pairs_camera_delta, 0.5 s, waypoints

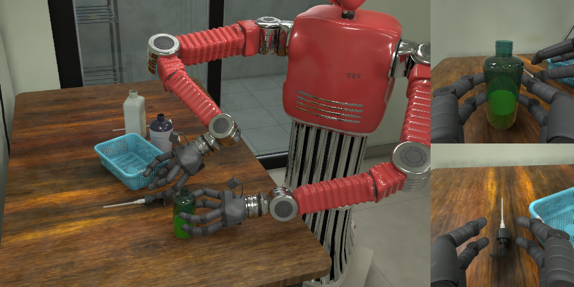R -162 107 1221, -80 60 6, -31 -49 81, 46, tips 18 -31 147, 18 31 147, -18 31 147, -18 -31 147. L -72 170 1128, -100 9 3, -2 -51 86, 49, tips 18 33 146, 18 -32 146, -18 -32 146, -18 33 146. Camera 784, 3 -86 -51

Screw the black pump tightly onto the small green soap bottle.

R: position x=-21 y=+32 z=+11 grip=-1 thumb thumb_x=+0 thumb_y=+0 thumb_z=+0 index index_x=+0 index_y=+0 index_z=+0 middle middle_x=+0 middle_y=+0 middle_z=+0 ring ring_x=+0 ring_y=+0 ring_z=+0 | L: position x=+0 y=+0 z=+0 grip=-15 thumb thumb_x=+0 thumb_y=-16 thumb_z=-4 index index_x=+0 index_y=+25 index_z=-7 middle middle_x=+0 middle_y=+25 middle_z=-8 ring ring_x=+0 ring_y=-25 ring_z=-7
